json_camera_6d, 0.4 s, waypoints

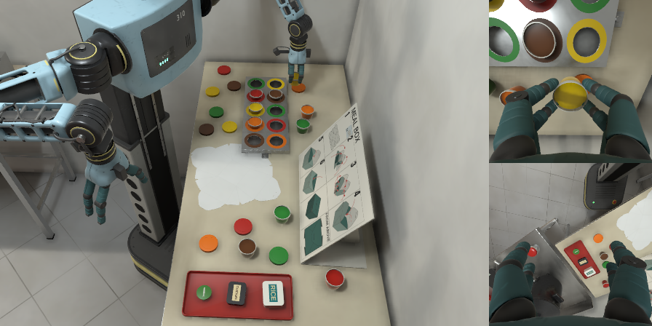R -283 69 936, -1 64 76, 56 -63 54, 112, tips 19 -66 131, 19 66 131, -19 66 131, -19 -66 131. L 199 -343 1658, 1 64 77, 4 -76 64, 32, tips 19 24 131, 19 -24 131, -19 -26 131, -19 26 131. Base. Camera 1134, 0 -64 -76
{"right": {"position": [-0.283, 0.069, 0.936], "rotation": [-0.831, -0.428, 0.355, 0.556, -0.633, 0.538], "gripper": 0.112, "thumb": [0.019, -0.066, 0.131], "index": [0.019, 0.066, 0.131], "middle": [-0.019, 0.066, 0.131], "ring": [-0.019, -0.066, 0.131]}, "left": {"position": [0.199, -0.343, 1.658], "rotation": [-0.999, -0.025, 0.031, 0.039, -0.765, 0.643], "gripper": 0.032, "thumb": [0.019, 0.024, 0.131], "index": [0.019, -0.024, 0.131], "middle": [-0.019, -0.026, 0.131], "ring": [-0.019, 0.026, 0.131]}, "base": [0.000, 0.000, 0.000]}

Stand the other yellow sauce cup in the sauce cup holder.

{"right": {"position": [-0.285, 0.069, 0.936], "rotation": [-0.831, -0.427, 0.357, 0.556, -0.634, 0.538], "gripper": 0.112, "thumb": [0.019, -0.066, 0.131], "index": [0.019, 0.066, 0.131], "middle": [-0.019, 0.066, 0.131], "ring": [-0.019, -0.066, 0.131]}, "left": {"position": [0.128, -0.356, 1.688], "rotation": [-0.999, -0.030, 0.025, 0.039, -0.763, 0.645], "gripper": 0.017, "thumb": [0.019, 0.020, 0.130], "index": [0.019, -0.018, 0.129], "middle": [-0.019, -0.018, 0.129], "ring": [-0.019, 0.018, 0.129]}, "base": [0.000, 0.000, 0.000]}
